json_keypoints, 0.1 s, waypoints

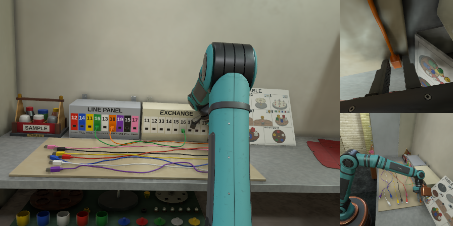R 788 -323 27, -9 -56 -82, 99 -16 0, 22. Camera -344 260 381, 94 -27 -19, -26 -96 6
{"arm": {"points": [798.6, -255.2, 125.3, 767.1, -319.5, 26.8, 808.4, -326.3, 26.9]}}

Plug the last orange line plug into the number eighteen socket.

{"arm": {"points": [798.8, -254.3, 125.9, 778.1, -320.4, 27.4, 797.9, -323.6, 27.5]}}
